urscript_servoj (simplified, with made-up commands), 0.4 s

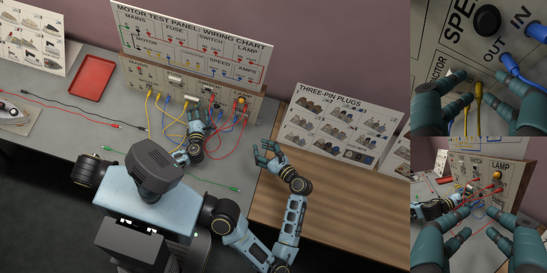R joints -39 48 44 126 121 -60 30, 401 -286 211, 55 78 -29, 82 -57 0, 22, tips 19 -19 131, 19 19 131, -19 20 131, -19 -19 131. L joints 10 -7 -49 85 -73 -67 109, 549 11 59, 95 27 -17, 0 -53 -85, 41, tips 19 32 129, 19 -25 131, -19 -14 126, -19 14 126. Torso joints 663. Base. Camera -224 -241 1682, 37 10 -92, 32 -95 2
right: servoj([-0.6747, 0.8390, 0.7677, 2.2041, 2.1188, -1.0488, 0.5301])
right: rq_move(204)
right: set_thumb([0.019, -0.019, 0.131])
right: set_index([0.019, 0.019, 0.131])
right: set_middle([-0.019, 0.020, 0.131])
right: set_ring([-0.019, -0.019, 0.131])
left: servoj([0.1817, -0.1178, -0.8469, 1.4780, -1.2791, -1.1607, 1.9067])
left: rq_move(163)
left: set_thumb([0.019, 0.032, 0.129])
left: set_index([0.019, -0.025, 0.131])
left: set_middle([-0.019, -0.014, 0.126])
left: set_ring([-0.019, 0.014, 0.126])
set_torso([0.663])
set_base([0.000, 0.000, 0.0000])

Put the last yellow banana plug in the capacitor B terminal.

right: servoj([-0.6755, 0.8384, 0.7689, 2.2060, 2.1183, -1.0487, 0.5312])
right: rq_move(205)
right: set_middle([-0.019, 0.019, 0.131])
left: servoj([0.0552, -0.0381, -0.8828, 1.7347, -1.2332, -1.1530, 1.8217])
left: rq_move(164)
left: set_thumb([0.019, 0.029, 0.131])
left: set_index([0.019, -0.026, 0.131])
left: set_middle([-0.019, -0.025, 0.131])
left: set_ring([-0.019, 0.025, 0.131])
